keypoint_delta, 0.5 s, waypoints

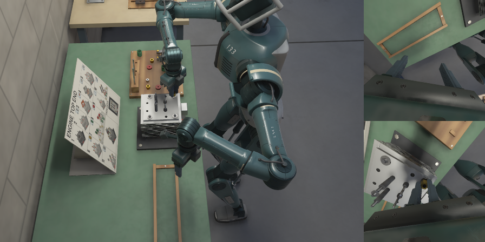R -26 1230 1125, 0 100 0, 67 0 75, 16. L 26 1171 726, 0 100 1, 61 -1 79, 82. Base. Camera 1382, 1 79 62, 100 -1 0

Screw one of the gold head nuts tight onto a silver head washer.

R501502500499500512501500488 L500500500
